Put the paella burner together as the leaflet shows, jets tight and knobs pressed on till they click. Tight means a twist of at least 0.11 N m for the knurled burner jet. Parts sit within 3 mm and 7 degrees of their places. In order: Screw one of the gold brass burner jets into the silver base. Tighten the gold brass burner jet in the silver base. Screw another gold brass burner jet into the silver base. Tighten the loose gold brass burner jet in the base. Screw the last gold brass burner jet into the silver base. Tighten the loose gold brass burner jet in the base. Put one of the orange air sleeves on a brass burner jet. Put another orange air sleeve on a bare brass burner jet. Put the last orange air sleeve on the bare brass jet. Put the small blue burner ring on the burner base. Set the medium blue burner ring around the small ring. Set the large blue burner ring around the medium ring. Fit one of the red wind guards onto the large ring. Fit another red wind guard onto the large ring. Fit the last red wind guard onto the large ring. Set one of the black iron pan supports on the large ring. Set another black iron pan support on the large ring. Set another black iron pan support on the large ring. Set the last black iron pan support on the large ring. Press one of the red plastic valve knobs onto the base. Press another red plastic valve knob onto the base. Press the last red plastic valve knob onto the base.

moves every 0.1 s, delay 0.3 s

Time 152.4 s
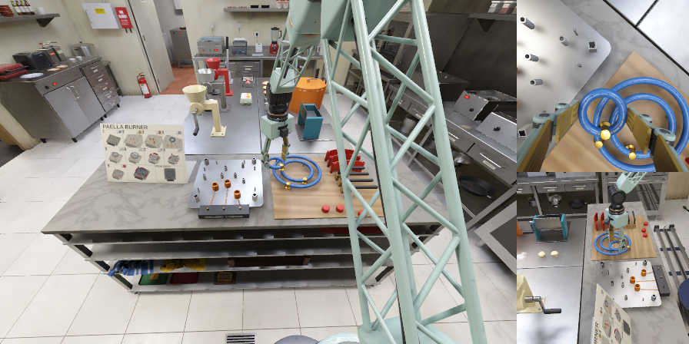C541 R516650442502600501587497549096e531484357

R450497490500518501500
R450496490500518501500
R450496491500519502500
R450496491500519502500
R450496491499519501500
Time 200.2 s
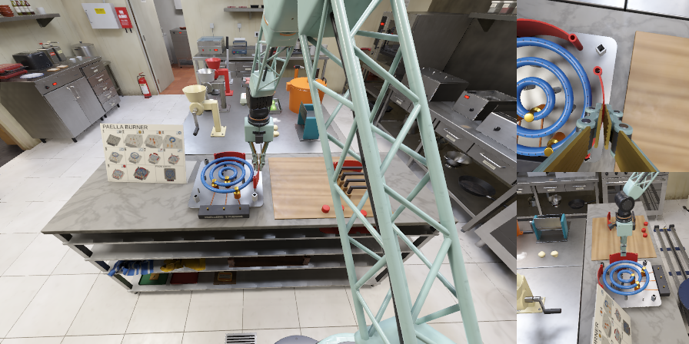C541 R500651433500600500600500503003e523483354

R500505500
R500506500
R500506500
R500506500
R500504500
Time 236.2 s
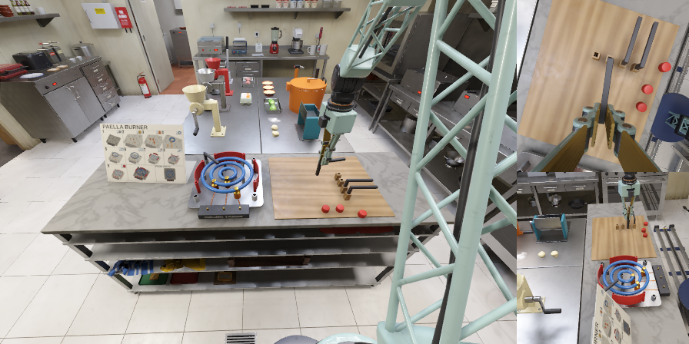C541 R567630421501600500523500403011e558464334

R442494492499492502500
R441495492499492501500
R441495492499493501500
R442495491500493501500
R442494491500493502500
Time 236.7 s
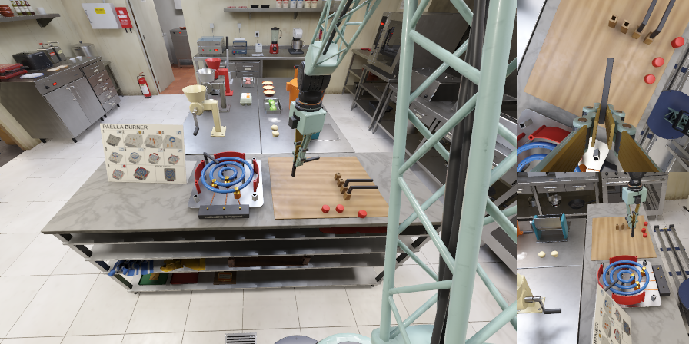C541 R537627416501600501535500406011e543461330

R442494491500492502500
R442494492499492502500
R441495492499493502500
R441495492499493502500
R442495491500493502500
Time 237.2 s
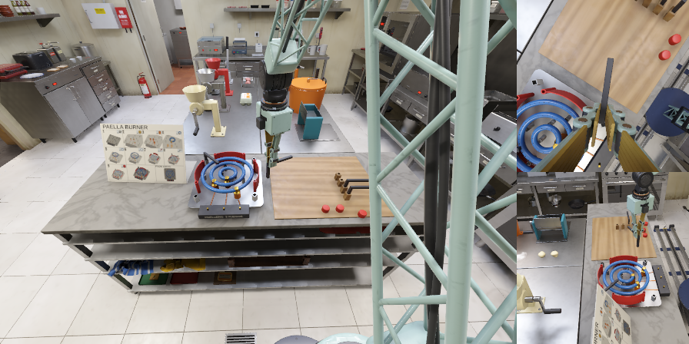C541 R508625411501600501547500412011e529461326

R442494492500492502500
R442495492500492501500
R441495492500493501500
R441495491500493501500
R442494492500493502500
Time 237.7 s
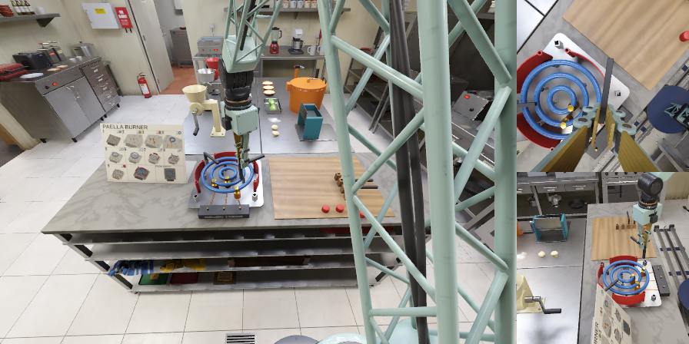C541 R478622407501600501558500419011e515463324

R442495492500493502500
R443496492500493502500
R446500492500493501500
R452506493500493501500
R468519496
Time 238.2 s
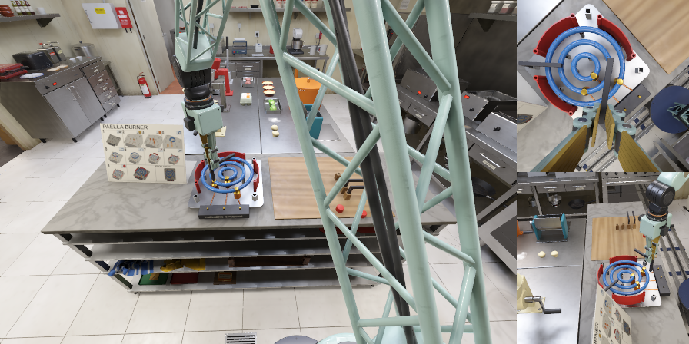C541 R448620402502600501568499427011e500467322

R483530498500498502500
R495537500
R500537501
R502530501
R502521501
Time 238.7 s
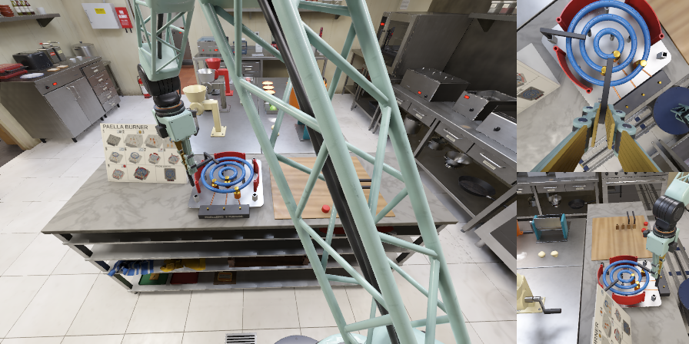C541 R431628399502600500574499432011e488474326

R501510500
hold
hold
hold
R500500500
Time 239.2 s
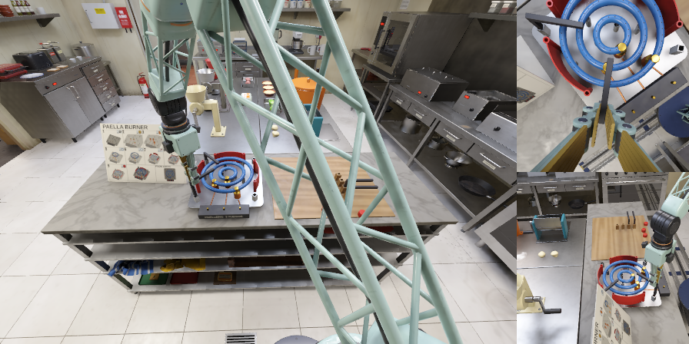C541 R431640399501600500574500432011e486478329

R500501501
R500502503500501501500
R500503502
R501504501
R500505500501500500500
R500506500
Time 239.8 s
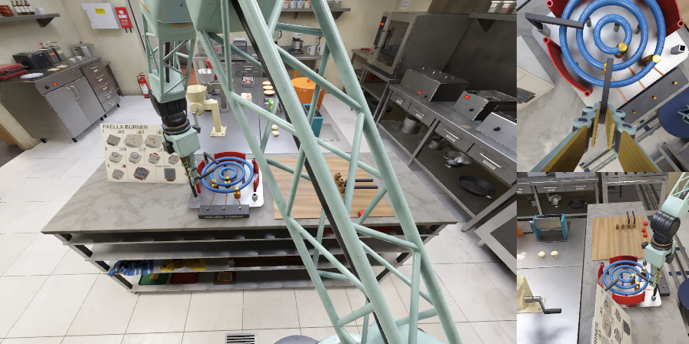C541 R431641400500600500573500432011e486478330

R500506500
R500505500
R500505500
R500505500
R500506500
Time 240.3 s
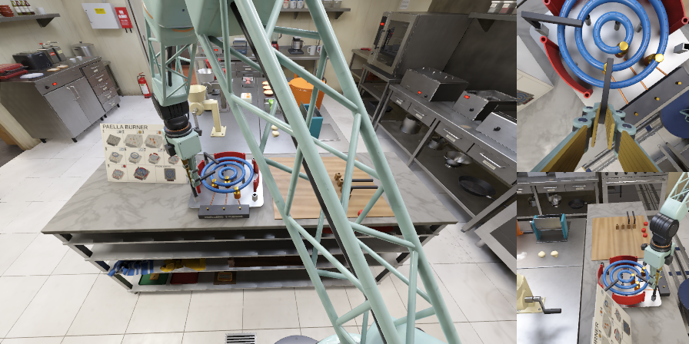C541 R431644400500600501573501432011e485480331

R500505500
R500505500
R500506500
R500506500
R500505500
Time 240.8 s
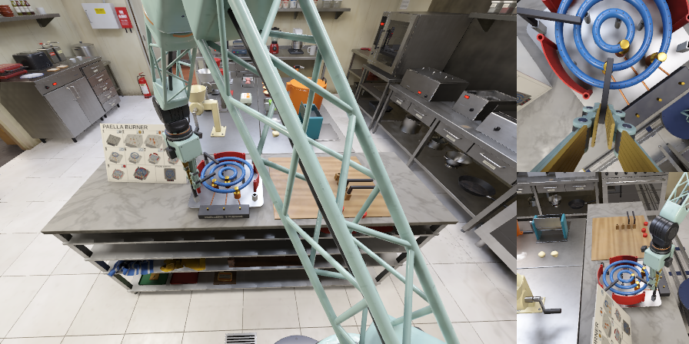C541 R431647400500600501573501432011e484481332

R500503500
R500503500
R500503500
R500502500
R500502500
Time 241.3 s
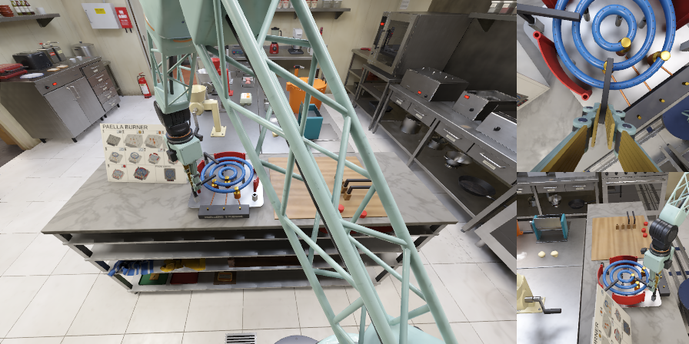C541 R431650400500600501573501432011e483482333

R500502500
R500503500
R500504500
R500500500
hold
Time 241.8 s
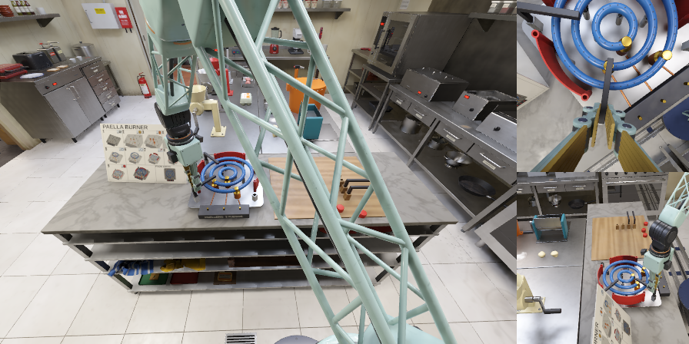C541 R431651400500600501573501432011e483483334

hold
hold
hold
hold
R500500500500500500512
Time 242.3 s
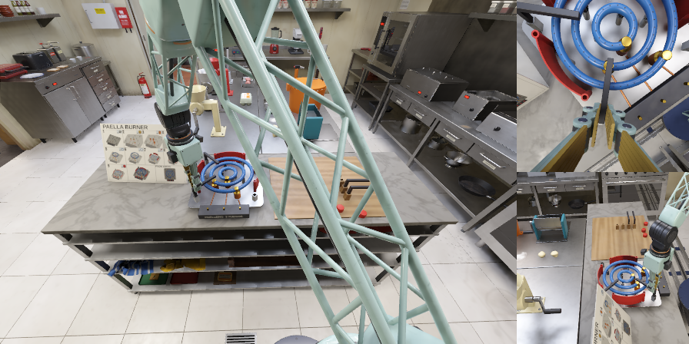C541 R431651400500600501573501432011e483483333

hold
hold
hold
R500499500
R500489500
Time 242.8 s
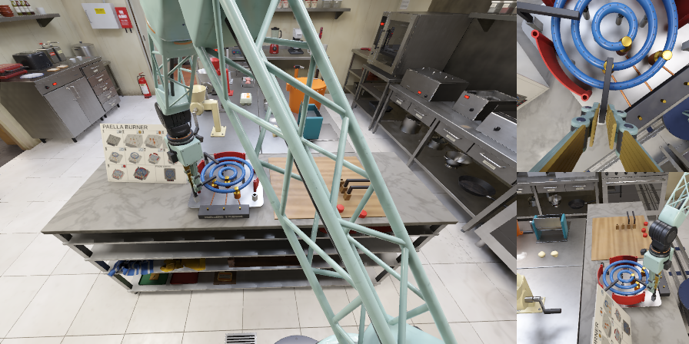C541 R431651400500600501573501432023e483483334

R502477500
R511466500500501500500
R524465500500503500504
R539476501499505500500
R551491501499506500500
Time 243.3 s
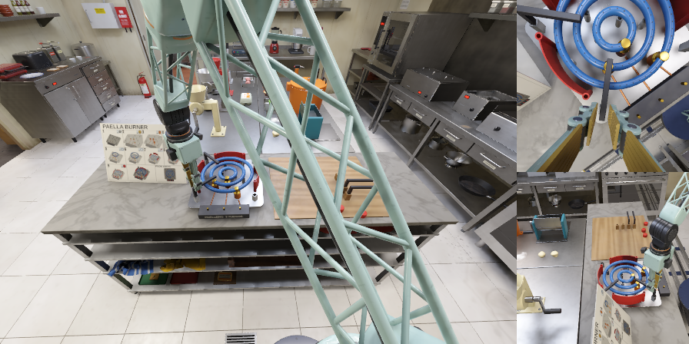C541 R432645400500600501573501432023e487478330

R556502502499507500500
R557502501499507499500
R557500501499507499500
R557502502499507499500
R558502501499508498500
